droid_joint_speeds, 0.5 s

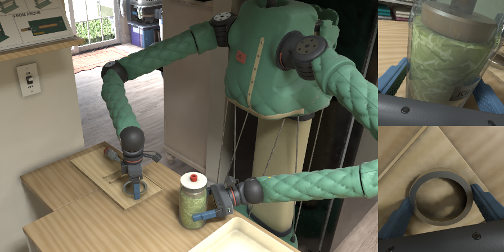R joints 71 23 -89 97 -109 86 -84, 728 56 23, 0 -1 -100, 37 93 -1, 88. L joints 53 74 -96 127 -52 -38 -62, 643 297 61, 89 -41 -19, -42 -91 0, 91. Torso joints 752. Base. Camera 1210 1044 874, -52 -71 -48, -81 58 2

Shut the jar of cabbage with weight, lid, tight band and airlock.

[0.16, -0.01, 0.07, 0.10, 0.16, 0.13, -0.21, 0.37, 0.00, 0.00, 0.00, 0.00, 0.00, 0.00, 0.00, 0.36, 0.000, 0.000, 0.000, 0.000]
